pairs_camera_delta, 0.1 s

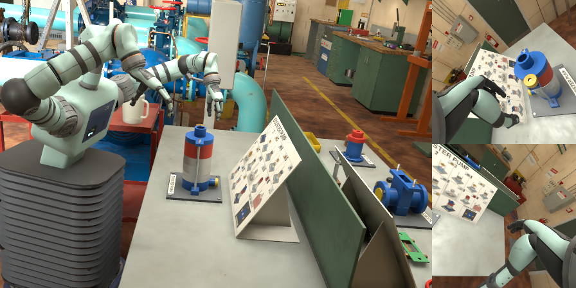R -175 -91 1125, -10 93 36, 88 25 -40, 81, tips 13 -23 96, 18 100 97, 3 101 98. L -9 -102 1525, -10 93 36, -52 -35 78, 27, tips 12 -12 105, 12 -67 105, 6 -36 62. Base. Camera 690, 10 -93 -36

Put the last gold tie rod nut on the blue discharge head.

R: position x=+1 y=+0 z=+0 rotation rx=+0.0 ry=+0.0 rz=+0.0 thumb thumb_x=+0 thumb_y=+0 thumb_z=+0 index index_x=+0 index_y=+0 index_z=+0 middle middle_x=+0 middle_y=+0 middle_z=+0 | L: position x=+30 y=+11 z=+43 rotation rx=+0.2 ry=+0.0 rz=-0.2 thumb thumb_x=+0 thumb_y=+0 thumb_z=+0 index index_x=+0 index_y=+0 index_z=+0 middle middle_x=+0 middle_y=+0 middle_z=+0 | base forward=+0 left=+0 turn_left=+0.0
